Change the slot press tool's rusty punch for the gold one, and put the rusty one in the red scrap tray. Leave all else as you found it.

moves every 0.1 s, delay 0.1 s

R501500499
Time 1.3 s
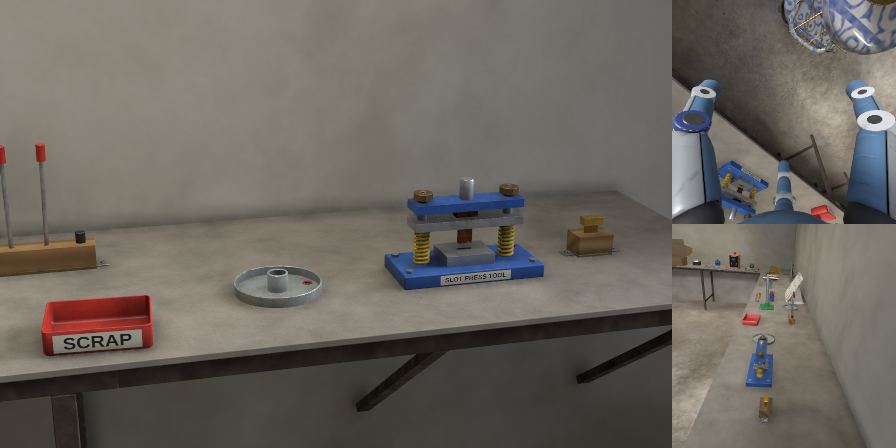C518 R656596575500600500419500441142t500418647i571541647m429541647e690532498

B501501499
B505503497
B511506495
B517509492
B522512489
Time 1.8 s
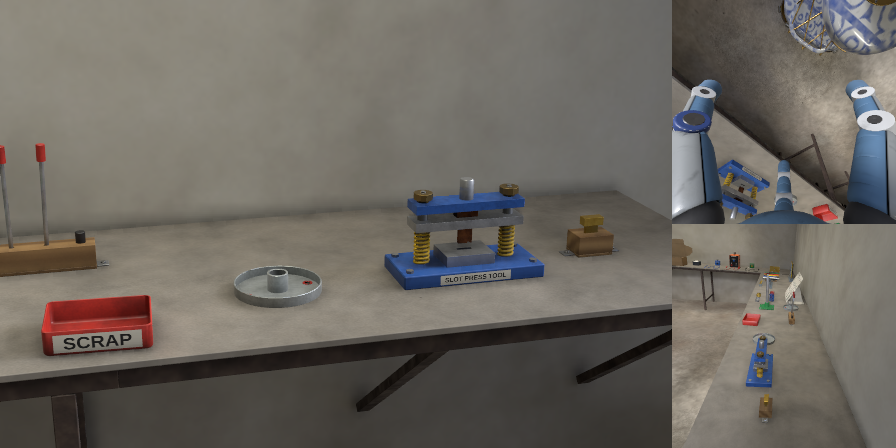C518 R654596577500600500419500442142t500418647i571541647m429541647e687532499

B526515486
B531517484
B535519482
B539521480
B542523478
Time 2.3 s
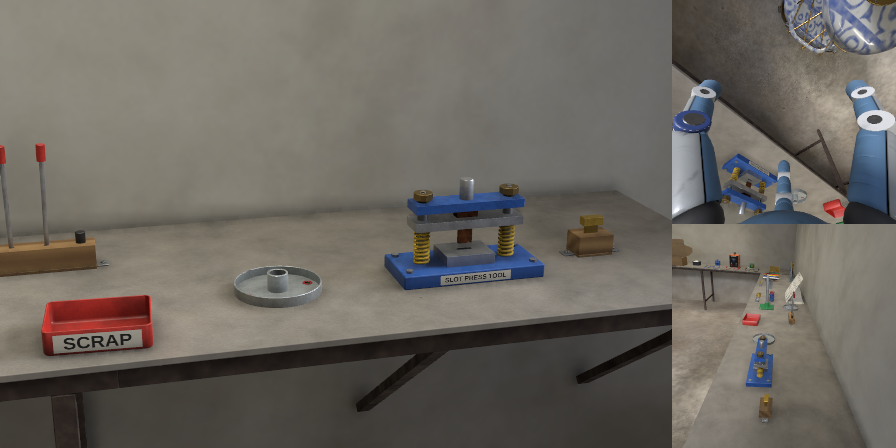C518 R643596587500600500415500447142t500418647i571541647m429541647e673532508

B546525476
B548526475
B550527475
B550527475
B552528474
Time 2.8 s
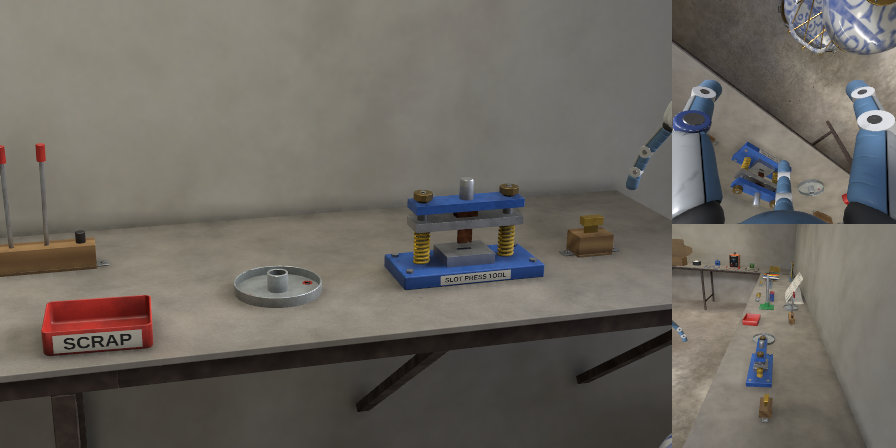C518 R627596605500600500411500454142t500418647i571541647m429541647e650532522

B551528473
B551527474
B550526475
B548526476
B544525476
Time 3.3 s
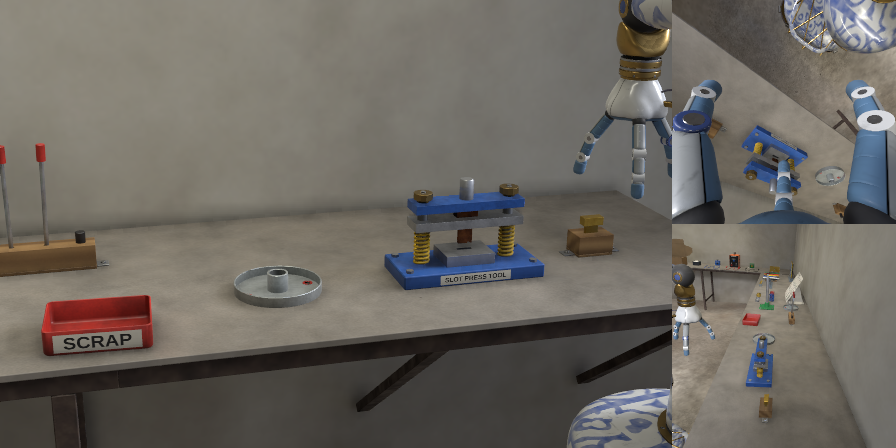C518 R611596625500600500407500463142t500418647i571541647m429541647e626532543

B542523478
B539521480
B535519482
B530517484
B525514487
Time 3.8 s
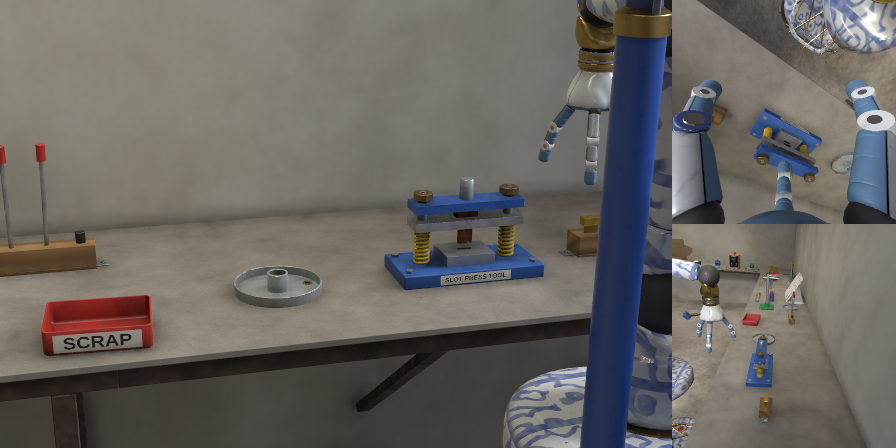C518 R601596642500600500404500471142t500418647i571541647m429541647e608532560

B521512490
B515509492
B510506495
hold
hold
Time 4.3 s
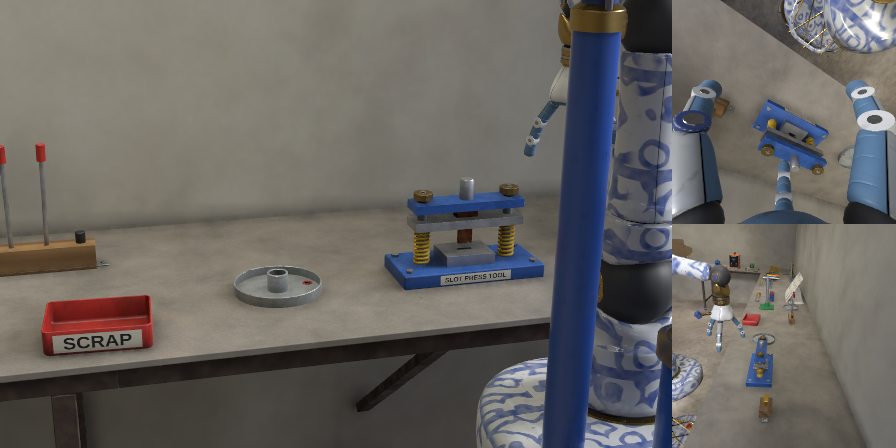C518 R596596649500600500404500473142t500418647i571541647m429541647e600532568

hold
hold
hold
R499500502500506500500t500504500i496498500m504498500
R497501505500513500500t500510500i492495500m508495500
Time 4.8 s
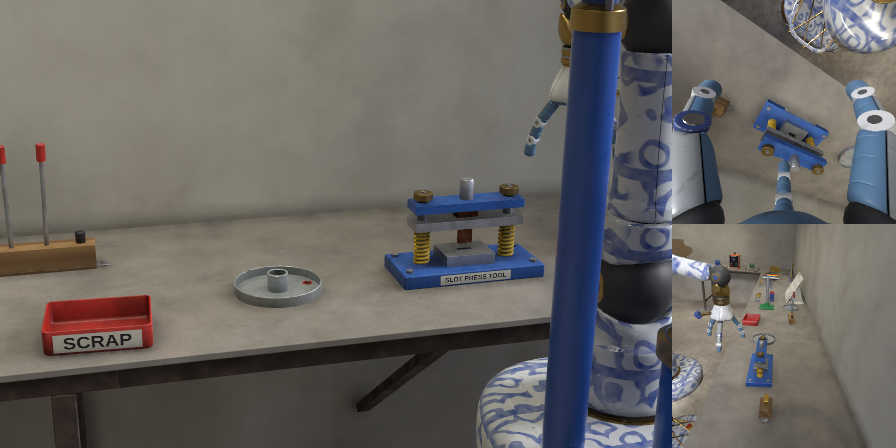C518 R597596649500600500403500474142t500418647i571541647m429541647e600532568

R495503510500524500500t500512500i490494500m510494500
R493503513500535500500t500510500i491495500m509495500
R491504515500545500500t500507500i491495500m509495500
R491505515500550500500t500505500i491495500m509495500
R491505515500552500500t500505500i491495500m509495500
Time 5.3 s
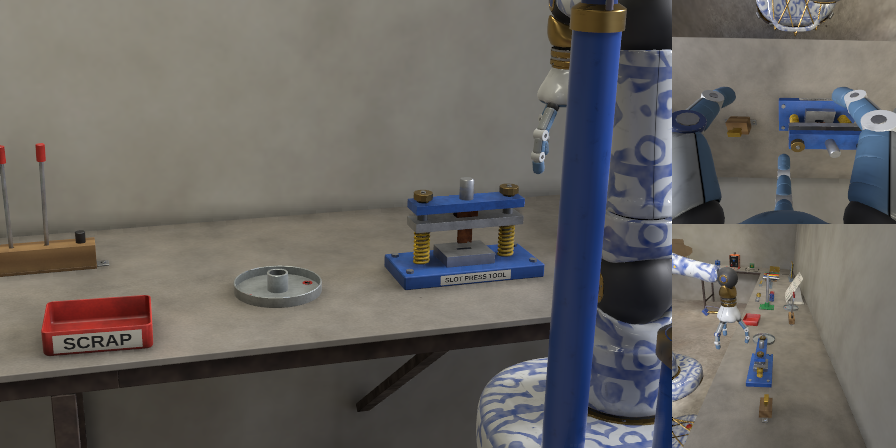C518 R593598655500600499406500534115t500433647i557533647m443533647e599532573

R492504514501553500500t500506500i491495500m509495500
R492504514501553500500t500507500i491495500m509495500
R493504513500553500500t500508500i491494500m509494500
R493504513500553500500t500508500i490494500m510494500
R493504513501553500500t500508500i490494500m510494500
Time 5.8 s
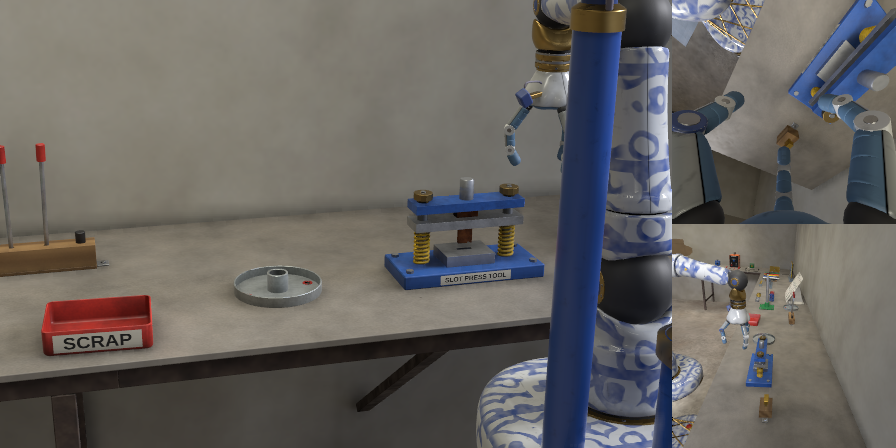C518 R589600663500600499475501597088t500444647i543525647m457525647e597534581

R493504513501553500500t500508500i490494500m510494500
R493504512501553500500t500508500i489494500m511494500
R493505512500554500500t500510500i495497500m505497500
R493505512500553500500t500512499i495497499m505497499
R493505513501553500500t500512500
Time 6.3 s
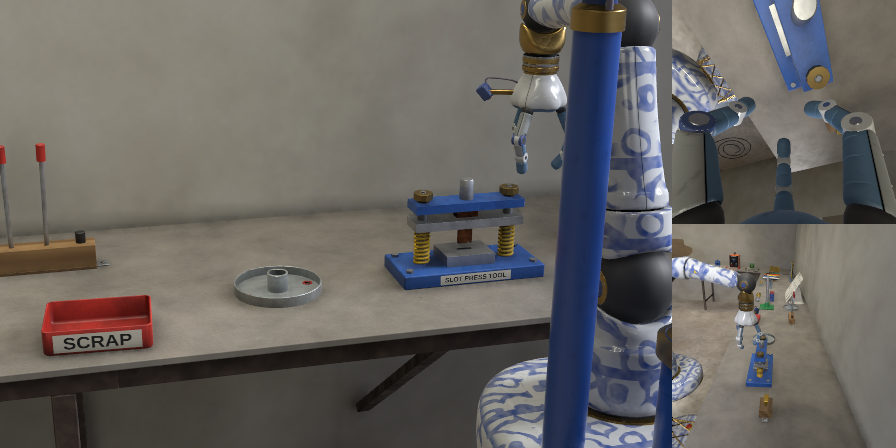C518 R585603669500600499568500574059t500457647i530517647m470517647e595536588

R492505513501553500500t500504499i493496498m507496498
R492505513501553500500t500513496i480489492m520489492
R493506513500553500500t500503500i500500501m500500501
R493507513500553500500t500510498i492496498m508496498
R492508514501552500500t500497502i510506504m490506504
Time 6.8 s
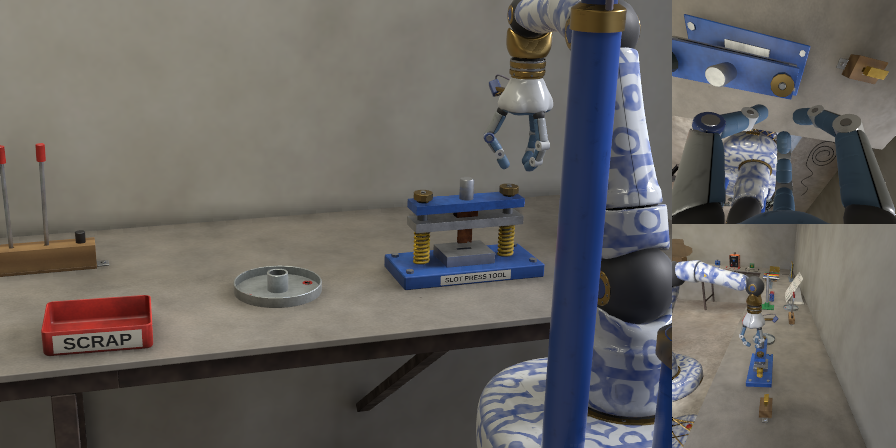C518 R581606676500600499599500485034t500470645i520511644m480511644e591538595

R492510513501548500500
R493510511501541500500
R496508507500529500500
R498506504500518500500
R499503501501509500500
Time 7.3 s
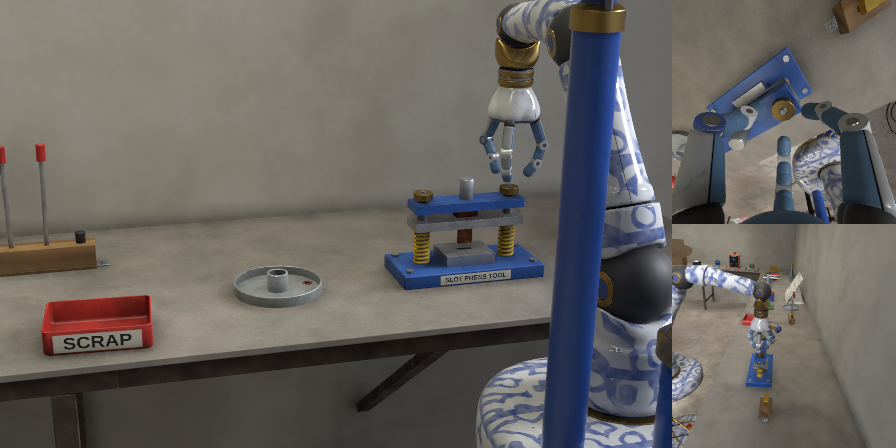C518 R577611682500600499564499423047t500468646i527516647m473516647e586542601

R500501500
hold
hold
R500503500t500501500i499499500m501499500
R500506500
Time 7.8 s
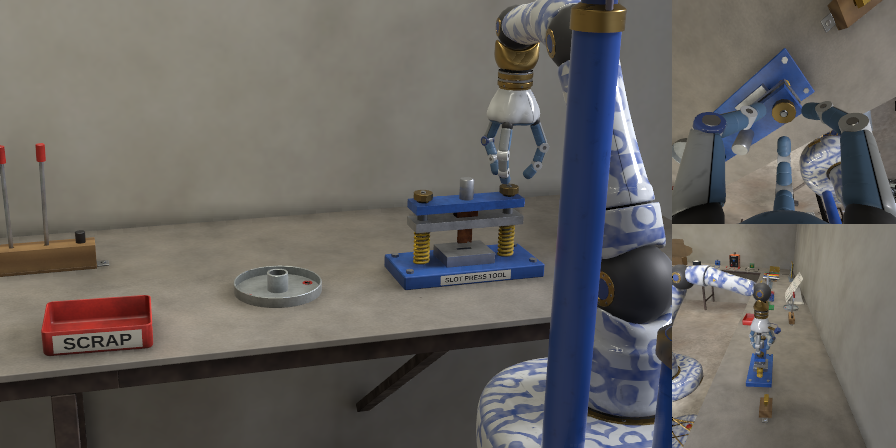C518 R577611682500600500560500420047t500468647i527516647m473516647e585542601

R500511500
R500515500
R500513500
R500509500t500502500i497499500m503499500
Rt500505500i495497500m505498500
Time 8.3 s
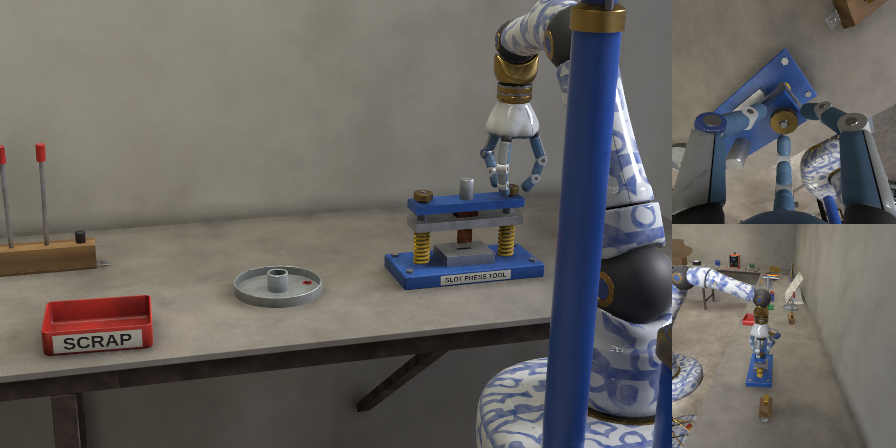C518 R577617682500600500560500420045t500469646i526515647m474515647e585542602

Rm505497500
Rt500505500i495497500m504497500
Rt500505500i495497500m504497500
Rt500505500i495497500m505497500
Rt500505500i499500500m501500500
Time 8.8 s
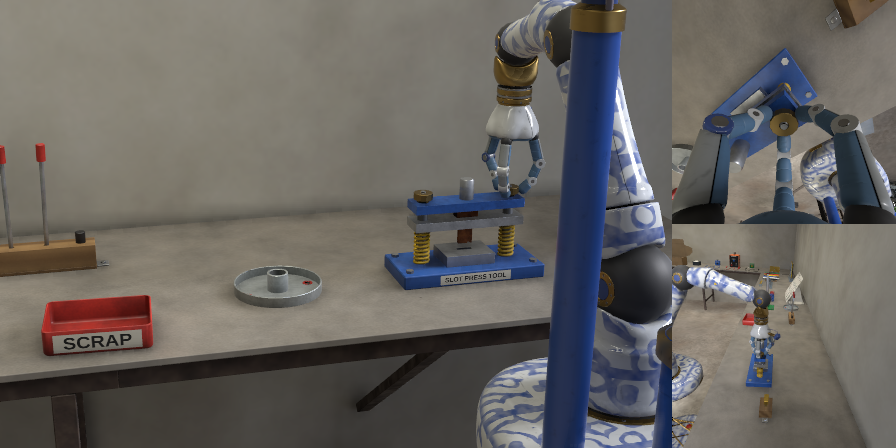C518 R577618682500600500560500420031t500477646i520512647m479512647e585542602

Rt500503499i494497498m506497498
Rt500512495i483490491m517490491
Rt500520490i473484483m527484483
Rt500522488i471483480m529483480
R500500500500499500500
R500499500500490500500m528483481
R500499500500478500500
R500499500500462500500i473482481
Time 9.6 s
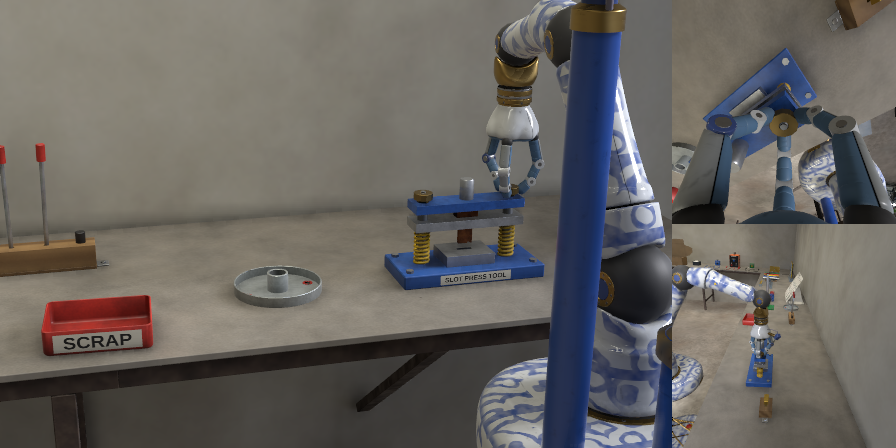C518 R577618682500600500564500424025t500479646i517512646m481510646e585542602

R499499499500450500500i476480482m530487481
R499499499499444500500i479477483m532490481
R499499498499442500500i481476483m533491481
R500499499500443500500
R500499500500444500500i476479482
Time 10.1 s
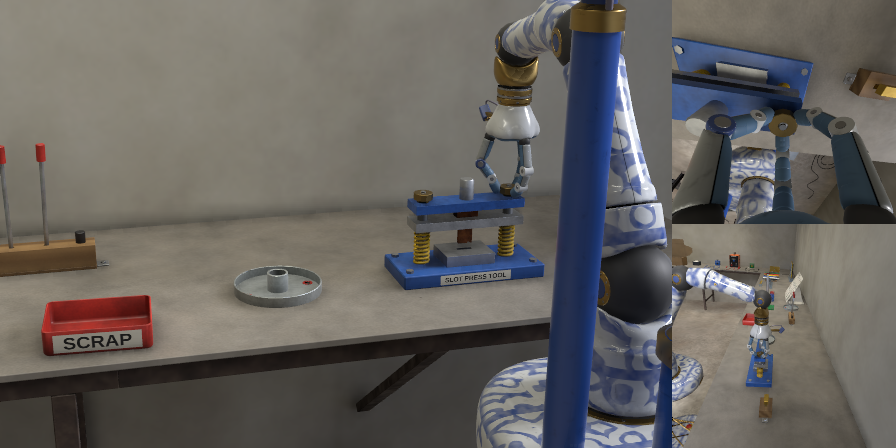C518 R577618682500600500600500501025t500479646i517512646m481510646e588542603

R500499500500443500500t500522488i474481481m527485482
R500499500500443500500
R500499500500443500500
R500499500500444500500
R500499500500444500500
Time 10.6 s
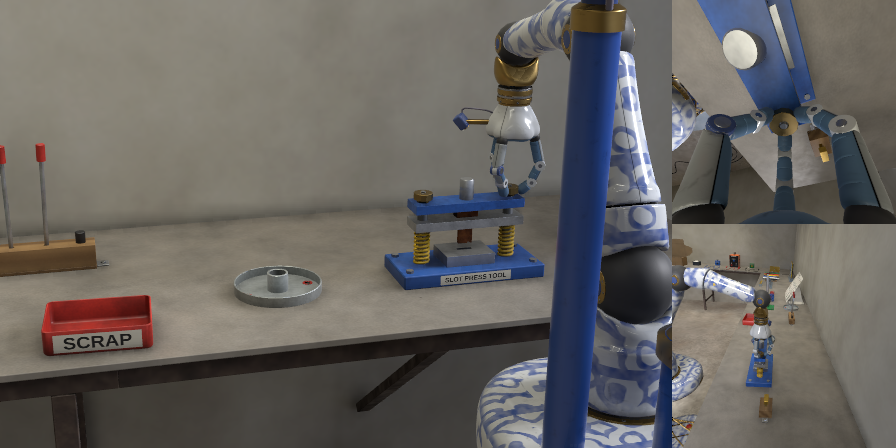C518 R577618682500600500550500587025t500479646i518510646m483511646e592542603

R500499500499444500500
R500499500499443500500
R500499499500443500500
R500499499501444500500m526484483
R500499500500444499500
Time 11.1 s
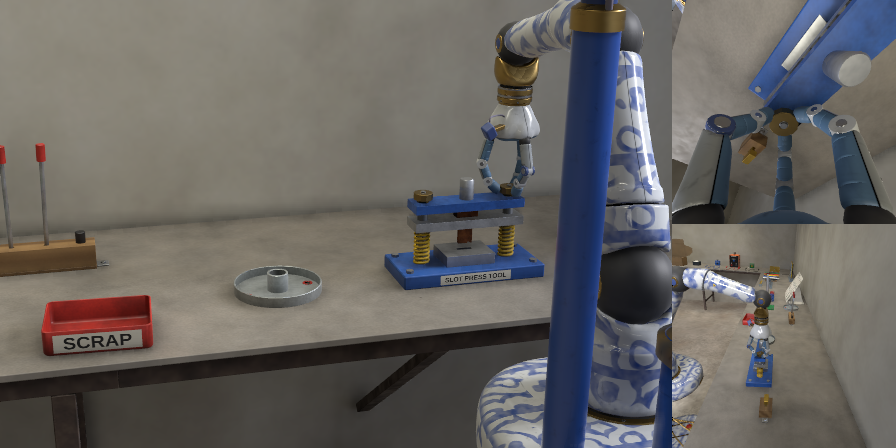C518 R577618682500600500450500586025t500479646i518510646m483511646e595542604

R500499500500443499500
R501499500500444500500
R501499499500444500500
R501499500500444500500
R501499500500444500500
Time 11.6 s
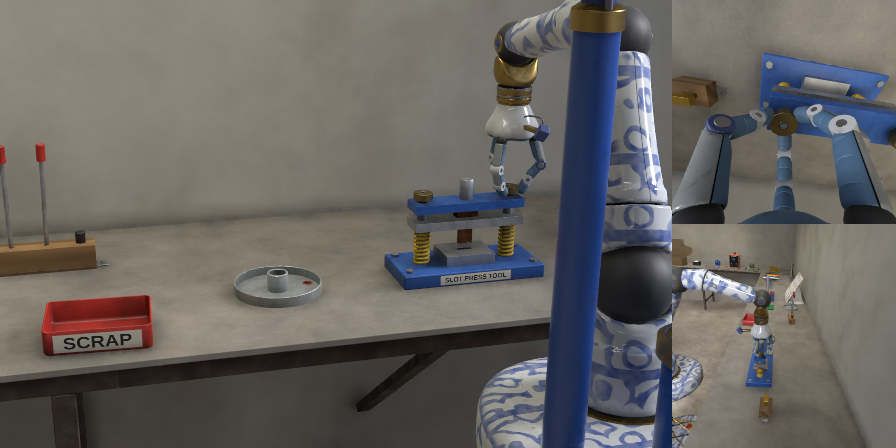C518 R577618682500600500400500500025t500479646i518510646m483511646e598542604

R501499500500444500500
R501499500500443500500
R501499500500446500500
R501499500500456500500
R501499500501470500500t500517492i479485487m520487488
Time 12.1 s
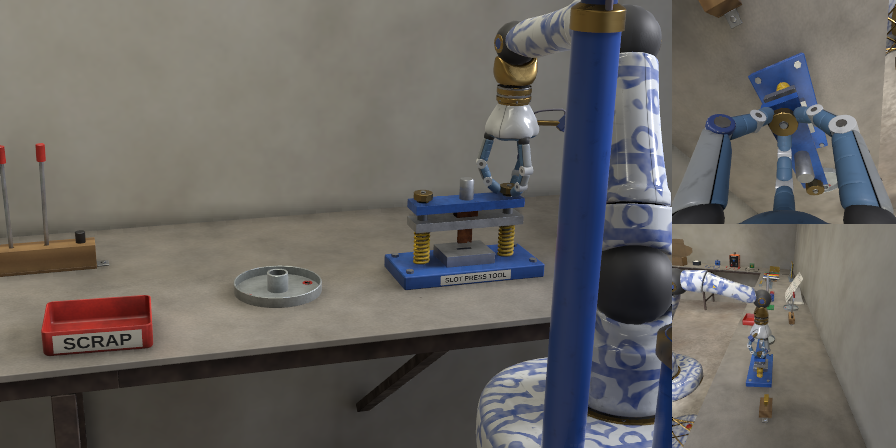C518 R577618682500600499449499414025t500479646i518510646m483511646e602543606

R501499500501484500500t500506498i492494497m507495497
Rt500499500i501500500m500501500
Rt500499500m500501500
R500500501500502500500t500498499i502500499m500501499
R500500500500510500500t500498499i502500499m499501499
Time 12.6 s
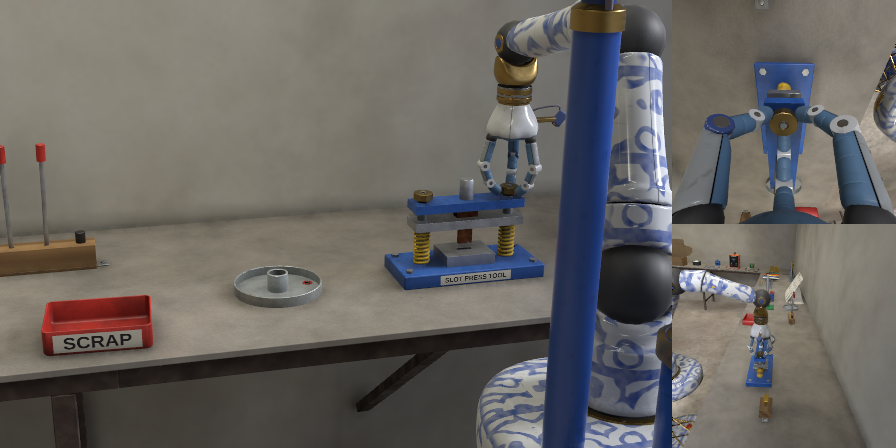C518 R577618682500600500475500403030t500477646i519512647m480512647e603543605

R500500500500522500500t500495500i506502500m495503500
R500500500500538500500t500494501i507503500m493503500
R500500500500550500500i505503500
R500500500500555500500m497501500
R500500500500556500500
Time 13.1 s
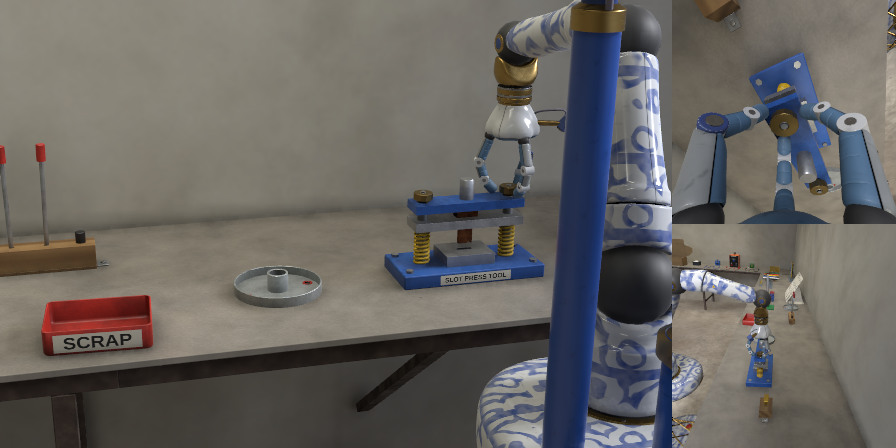C518 R577618682500600500430500429043t500471646i526515646m474515646e601542605

R500500500500556500500t500499500
R500499500500556500500
R500499500500556500500
R500500500500557500500
R500500500500557500500
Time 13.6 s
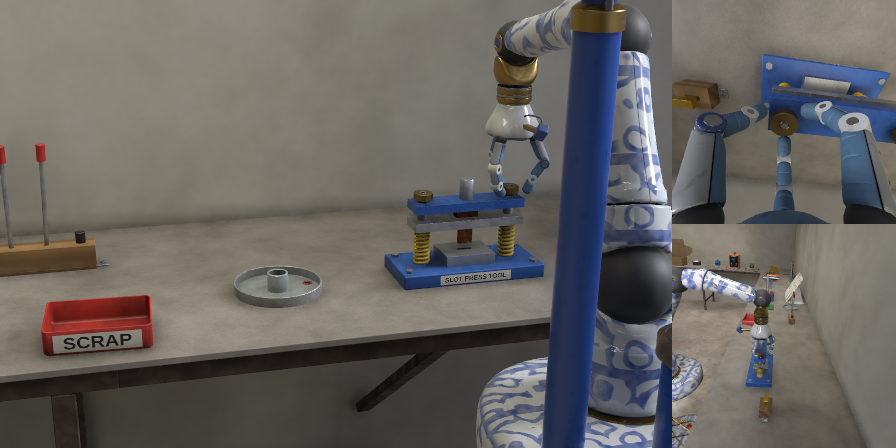C518 R577618682500600500403500524045t500470646i527515646m474515646e597542604

R500500500500556500500
R500499500501556500500
R500499500501556500500
R500500500500556500500
R500500500500557501500
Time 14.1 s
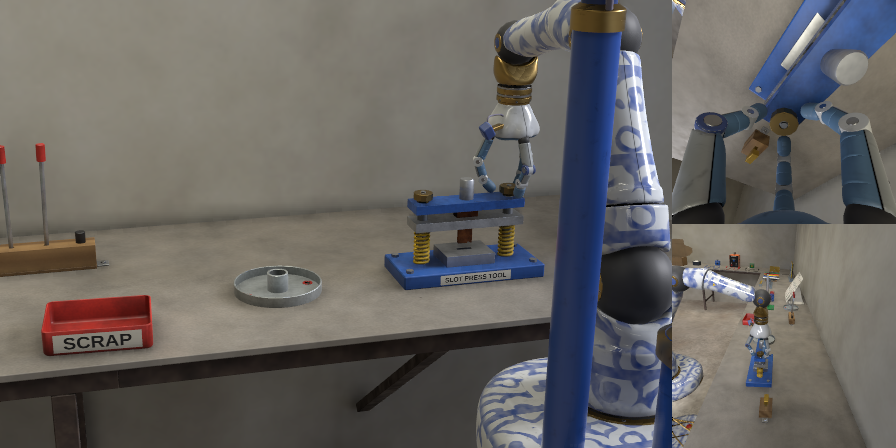C518 R577618682500600500472500596045t500470646i527515646m474515646e594541603

R500500500500557500500
R500500500500556500500
R500500500500556500500
R500499500500556500500
R500499500500557500500
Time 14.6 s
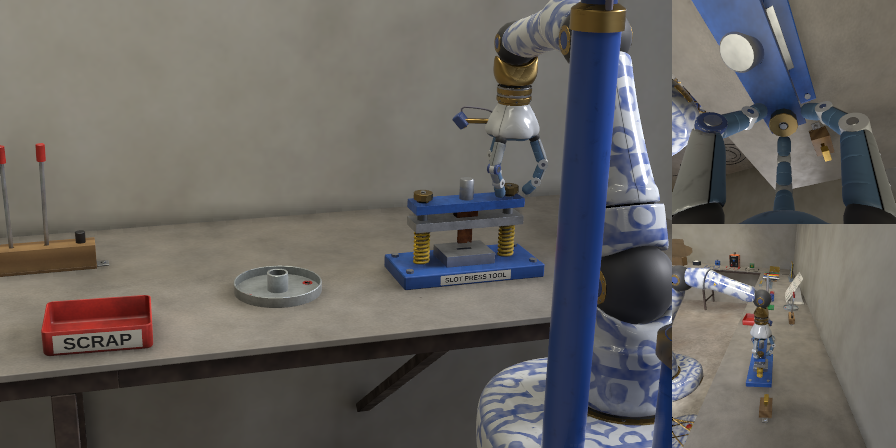C518 R577618682500600500569500573045t500470646i527515646m474515646e590542603

R500500500500557500500
R500500500500556500500
R500500500500556500500t500503500i498499500m502499500
R500500500500556500500t500502499m503498499
R501500499500554500500t500510497i488493496m512493496
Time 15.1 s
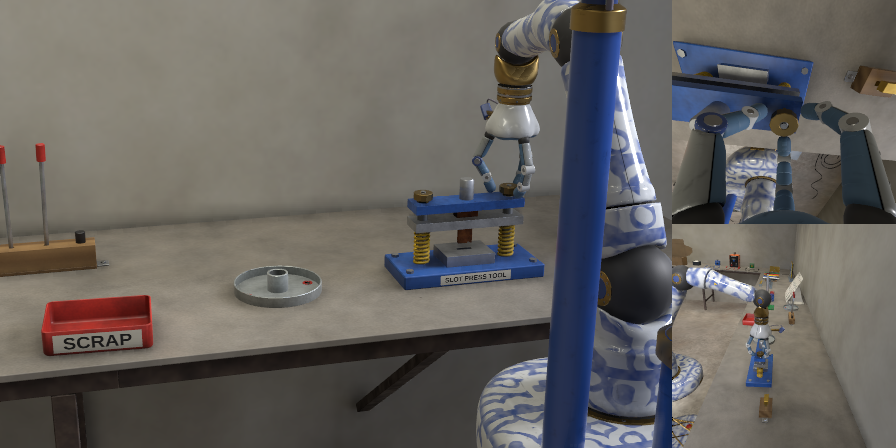C518 R577618682500600500597500476044t500470646i526515646m474515646e587542603

R500500500500543500500t500502500i497499500m502499500
R500500500500531499500t500505499i494497498m505497498
R500500500500516499500t500510497i488493495m512493495
R500500500500505500500t500519492i477487487m523486487
Rt500518491i476487486m523486486
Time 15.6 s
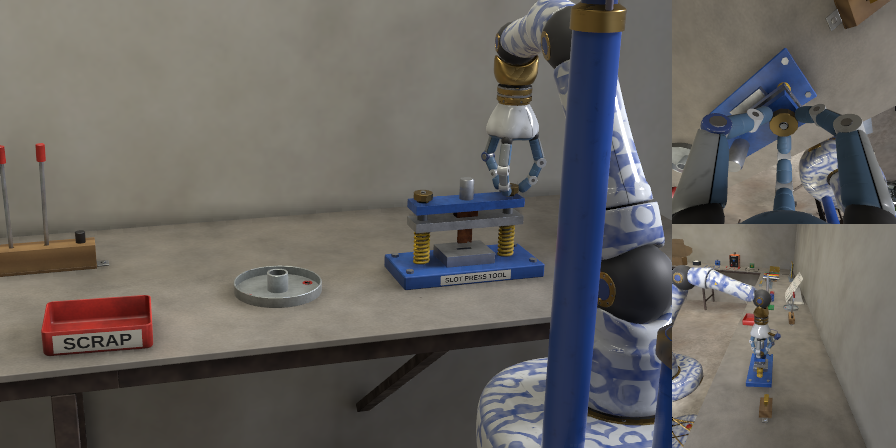C518 R577618682500600500560500420029t500478645i520511645m481511644e584542602

hold
hold
R500499500500489500500t500514493i480490488m520488488
R500499500500477500500t500513494i481491490m518489490
R500499500500462500500t500512494i483491490m517490490
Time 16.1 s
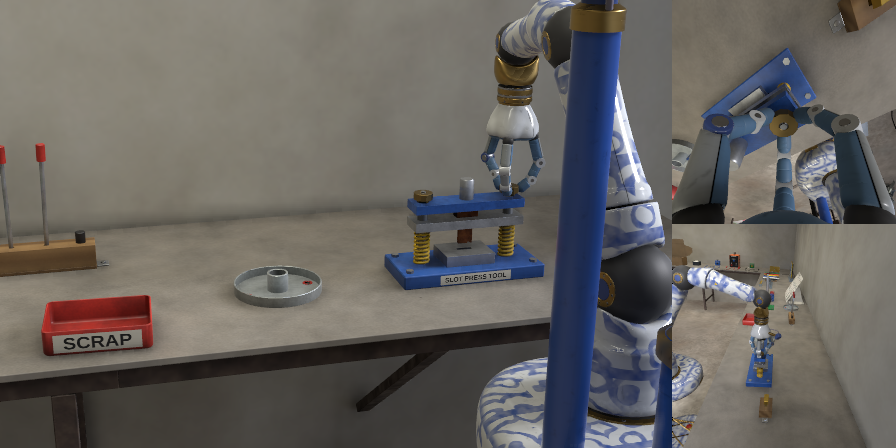C518 R577618682500600500568500427026t500479644i518510644m481511644e584542602

R500499499500450500500t500511495i484491491m517490491
R500499499500445500500i485492492m516491491
R500499499500444500500t500511495m516491492
R500499499500444500500m516492492
R500499499500444500500
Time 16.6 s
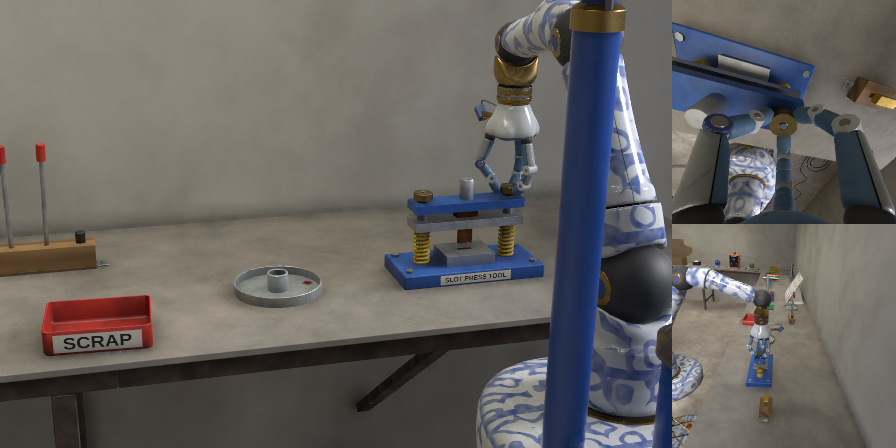C518 R577618682500600500599500511027t500479645i519510644m481511644e587542602

R500499499500444500500t500510495m515492492
R500499499500443500500i485493493
R501499500500443500500
R501499500500444500500t500510496
R501499500499444500500
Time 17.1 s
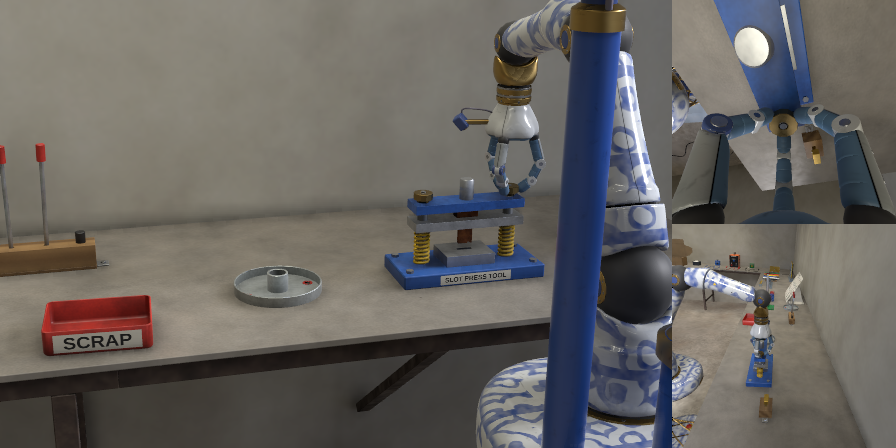C518 R577618682500600500541500591027t500478644i518511644m481511644e591542603

R501499499499443500500
R501499500500443500500
R501499500500444500500
R501499500500444500500
R501499500500444500500
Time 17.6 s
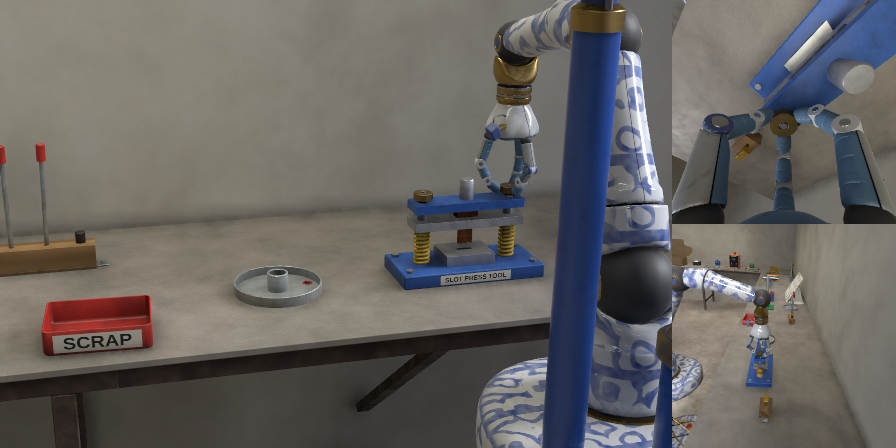C518 R577618682500600500441500581027t500478645i519511645m481511644e594542603

R501499500500444500500
R501499501500443500500
R501499501500443500500
R501499501500443500500
R500499501500444500500
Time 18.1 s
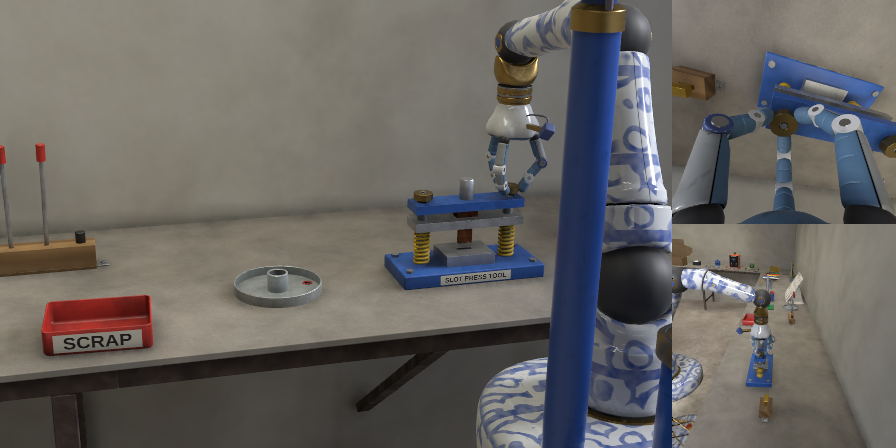C518 R577618682500600500401500490027t500479645i519511645m482511644e597542604

R500499501500444500500e510501502
R500500501500444500500
R500500501500445500500
R500499500500456500500
R500499500500470500500t500507497i489494495m512494495
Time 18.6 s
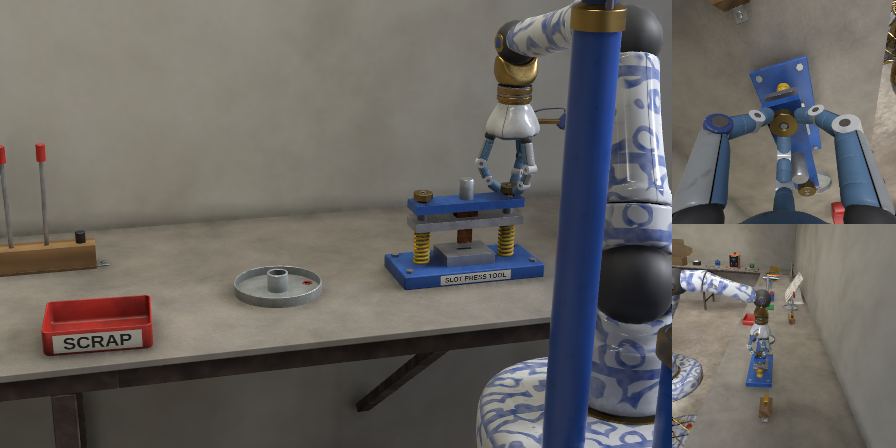C518 R577617682500600500456500410027t500479645i519511645m481511644e602542606

R500500500500484500500t500502499i496498498m504498498
Rt500499500i501500500m500501500
Rt500499500i501501500m499501500
R500500500500502500500t500498500i502501500m499501500
R500500500500510500500t500498500i502501500m498501500
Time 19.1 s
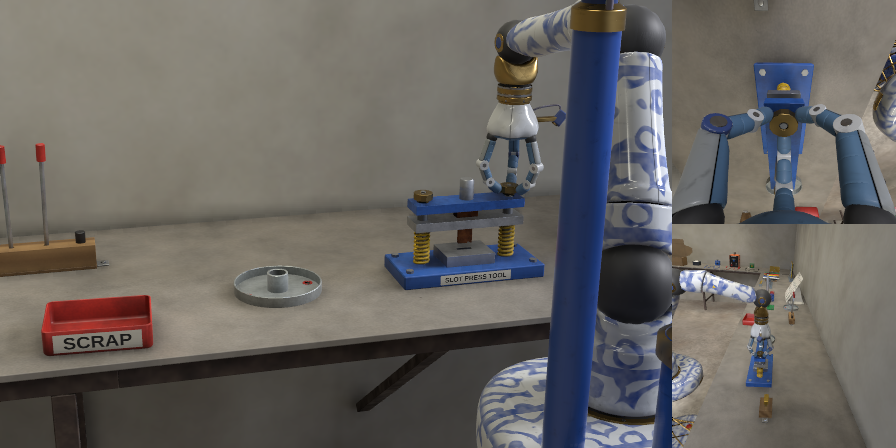C518 R578617682500600500475500403031t500477645i520512645m479512645e603543606

R499500500501522500500t500497500i502501500m498501500
R500499500501537500500t500498500
R500499500500549500500t500497501i503501501m498501501
R500500500500555501500t500497501i503502501m497502501
R500500500500556500500t500496501i503502501
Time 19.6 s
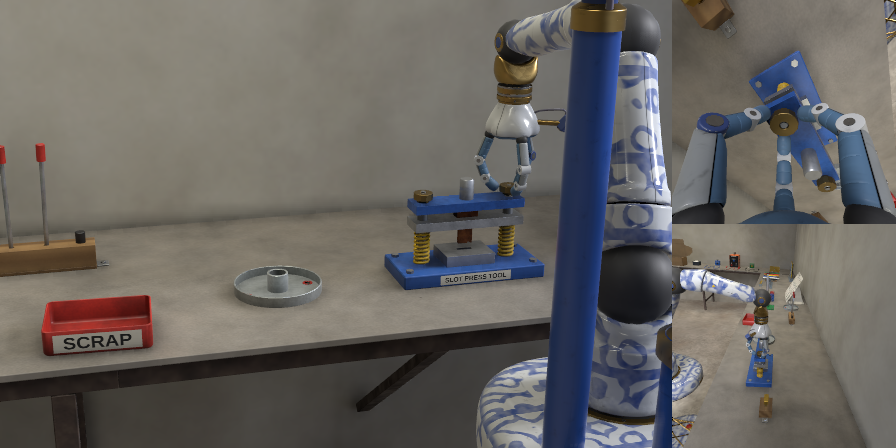C518 R577617682500600500423500436037t500473645i523513645m477513645e601542605

R500500500500556500500t500497501i503501501m497501501
R500500500500557500500i502501501m498501501
R500500500500557500500
R500499500500556500500
R500500500500556500500
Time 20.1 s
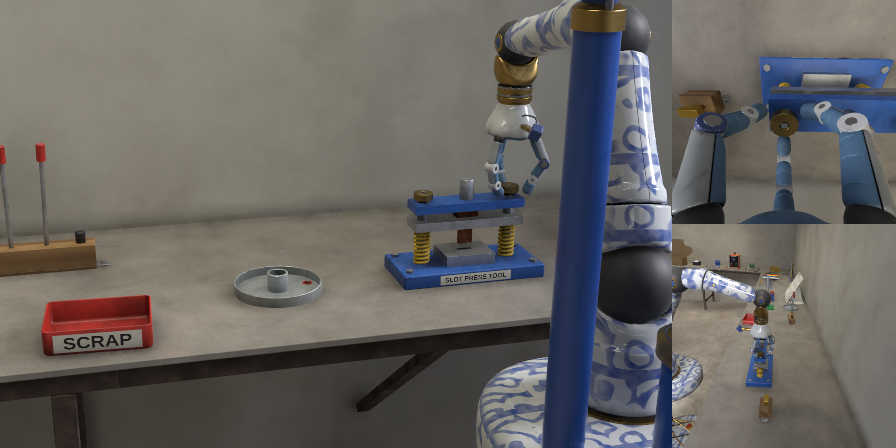C518 R577617682500600500406500534044t500470647i526515647m474515646e597542604

R500500500500557500500
R500500500500556500500
R500499500500556500500
R500499500500556500500
R500500500500556500500
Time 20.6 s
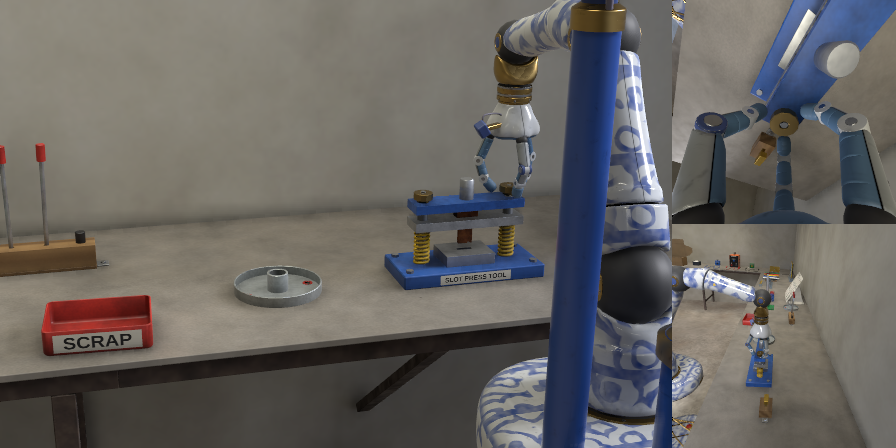C518 R577617682500600500483500598044t500470647i526515647m474515647e594542604

R500500500501556500500
R500500500501556500500
R501499500500557500500
R500500500500557500500
R500500500500556500500
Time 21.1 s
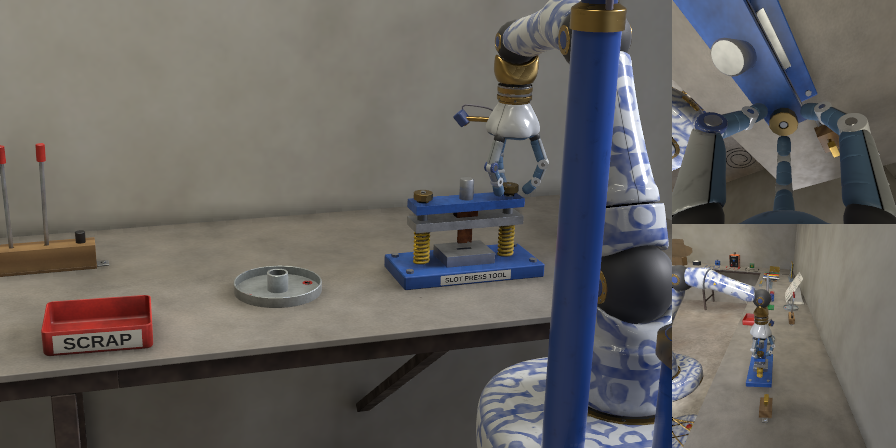C518 R577617682500600500577500564044t500470647i526515647m474515647e590542603

R500500500500556500500
R500500500500556500500
R500500500500556500500t500503500i497498500m502499500
R500500499500557500500i497498499m503498499
R500500500500554500500t500508497i490494496m510494496
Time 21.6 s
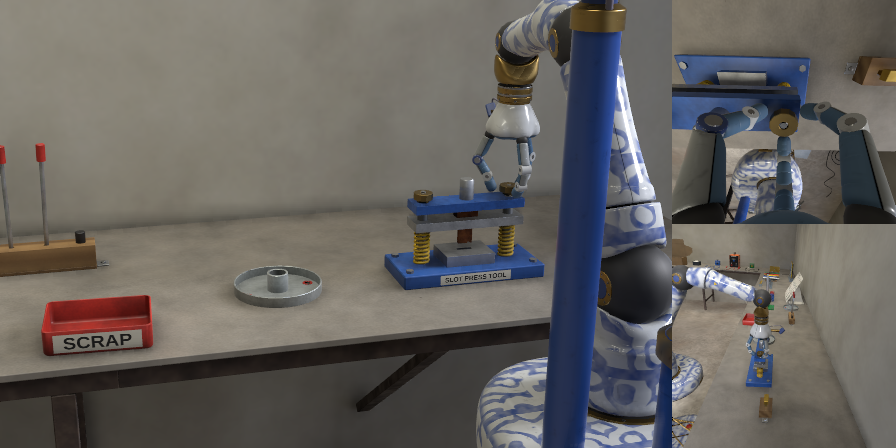C518 R577617682500600500594500466042t500471647i525514647m475515647e587542603

R500499500500543500500t500501500i498499500m501499500
R500499500500530500500t500505498i494496498m506497498
R500500500500516500500t500508497i490494496m510494496
Rt500515494i482490491m518490491
Rt500510496i486493493m513492494
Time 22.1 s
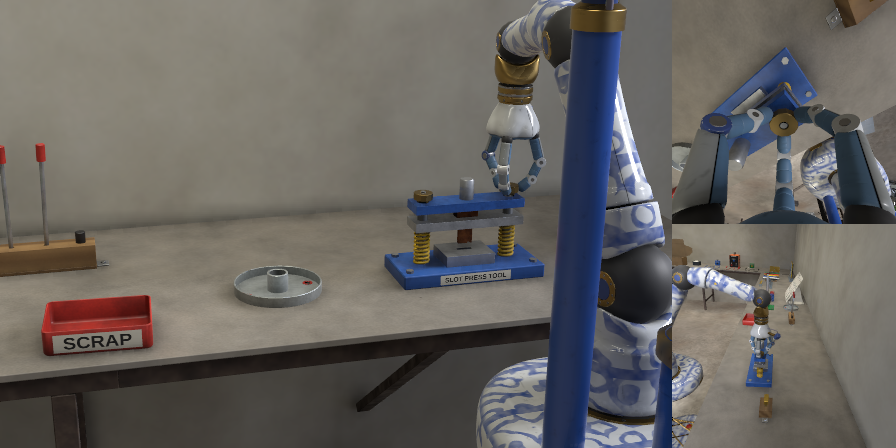C518 R577617682500600500559500420028t500477644i519510645m481511644e584542602

Rt500509497
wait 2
R500500500500490500500
R500500500500477500500
R500500500500462500500
R500500500500450500500
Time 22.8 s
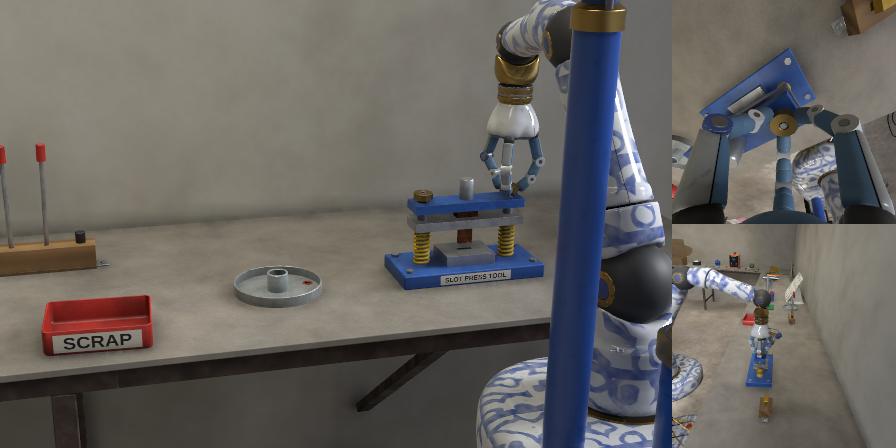C518 R577617682500600500572500430027t500478645i518510644m481511644e585542602

R500500499500445500500t500510496i486493493m514493493
R500500499500444500500t500512495i484492492m516492492
R500500499500443500500
R500499500500444500500
R501499500500443500500
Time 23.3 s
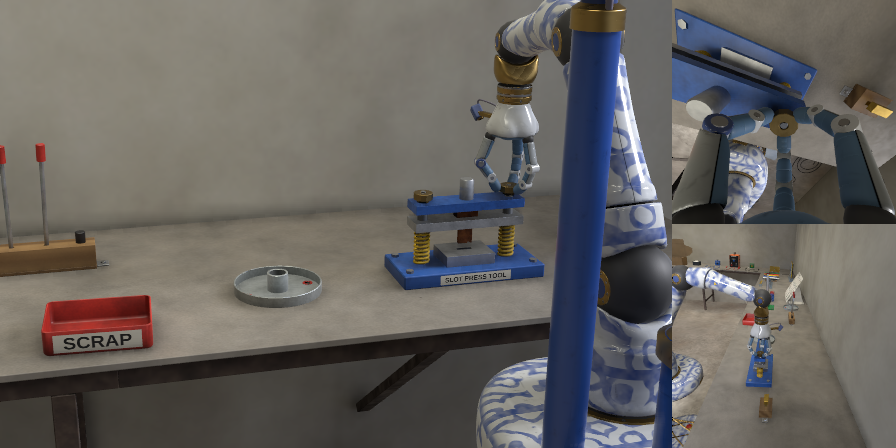C518 R577617682500600500598500521027t500478645i518510644m481511644e588542603

R501500500500444500500
R501500500500444500500
R501499500500444500500
R501500500500443500500
R501500500500444500500
